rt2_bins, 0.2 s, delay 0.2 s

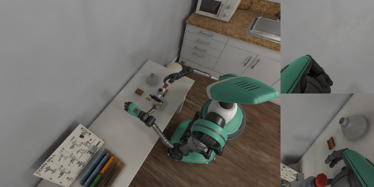R 472 -114 207, 6 100 -3, 84 -7 -54, 68, tips 15 6 125, 24 90 125, 6 88 126, -10 40 66, -22 39 59. L 588 298 335, 85 -12 -52, -53 -15 -83, 0, tips 21 -44 80, 17 -48 124, 6 -44 75, -10 -40 66, -22 -39 59. Base. Camera 167 568 1257, 36 -36 -86, -80 -59 -9

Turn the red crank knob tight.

0 128 128 128 128 102 128 122 128 127 128 128 128 128 128 127 128 128 128 128 128 128 128 128 128 128 128 128 128 255 128 128 128 128 128 128 128 128 128 128 128 128 128 128 128 128 128 128
